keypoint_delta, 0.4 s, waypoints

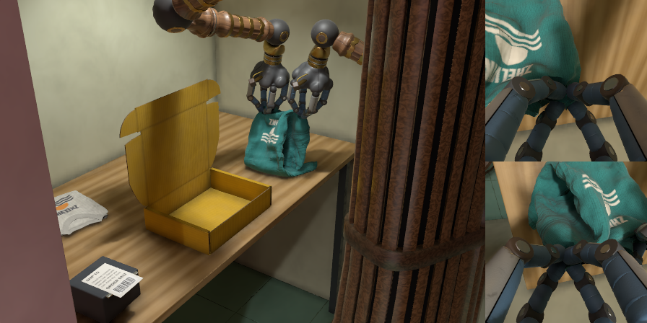R 193 622 1661, -16 96 23, -15 -25 96, 4, tips 0 -13 175, 8 -2 172, -1 11 174, -13 1 175. L 72 643 1755, -11 98 19, -98 -7 -19, 9, tips 0 14 175, 13 1 175, 0 -14 175, -13 1 175. Base. Camera 829, 0 43 90, 100 1 0

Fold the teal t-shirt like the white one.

R493464495491496516493496507t500518488i479502485m501474481r529499479 L490464495503498511486497508t500483489i472499480m500527480r527499480 B500500500
